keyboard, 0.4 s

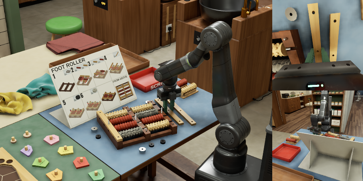R 155 1150 1883, 0 100 0, 91 0 41, 24. Base. Camera 1168, 0 48 88, 100 1 0

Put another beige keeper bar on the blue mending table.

> f2 z16
